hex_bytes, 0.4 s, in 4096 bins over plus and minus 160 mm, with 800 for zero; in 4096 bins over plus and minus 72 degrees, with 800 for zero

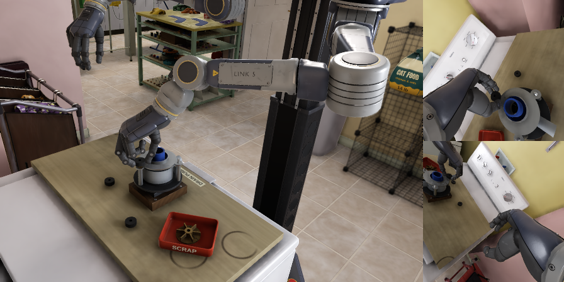R -313 294 922, 0 100 0, -30 0 -96, 46, tips 15 17 124, 23 77 125, 6 77 125, -10 40 66, -22 39 59. L -132 424 642, 1 100 0, 98 -1 18, 18, tips 16 -30 123, 24 -63 125, 6 -64 125, -10 -40 62, -21 -40 56. Base. Camera 567, 4 49 87, 100 -7 0

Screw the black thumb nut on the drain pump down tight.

7FC7FE8028008008008548008008008008008008008008008008008008008008007FD8017FA8067FDB5DF697F680980E8008008008008008008027F57D57FA8097DC800800800
